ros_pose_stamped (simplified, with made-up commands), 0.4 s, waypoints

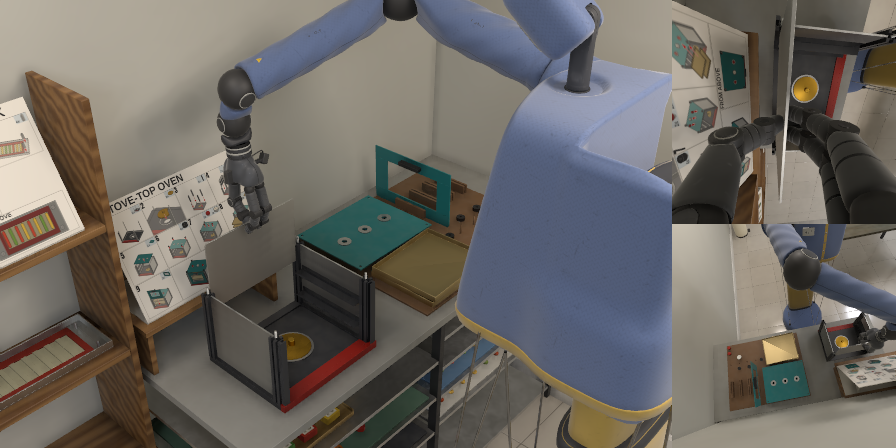R 785 152 344, -10 0 -99, -99 0 10, 0, tips 0 -10 176, 15 10 178, -15 10 178. Base. Camera -581 1253 1440, 59 -60 -54, -72 -69 -2
pose: {position: {x: 0.7848, y: 0.1521, z: 0.3438}, orientation: {x: 0.704, y: -0.708, z: -0.038, w: 0.035}}
gripper: {position: 0.0000}
thumb: {thumb_x: 0.0000, thumb_y: -0.0097, thumb_z: 0.1762}
index: {index_x: 0.0152, index_y: 0.0101, index_z: 0.1778}
middle: {middle_x: -0.0152, middle_y: 0.0103, middle_z: 0.1776}
base: {forward: 0.0000, left: 0.0000, turn_left: 0.000}

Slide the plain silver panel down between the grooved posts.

pose: {position: {x: 0.7846, y: 0.1516, z: 0.2565}, orientation: {x: 0.704, y: -0.708, z: -0.038, w: 0.034}}
thumb: {thumb_x: 0.0000, thumb_y: 0.0196, thumb_z: 0.1591}
index: {index_x: 0.0152, index_y: -0.0133, index_z: 0.1660}
middle: {middle_x: -0.0152, middle_y: -0.0128, middle_z: 0.1664}
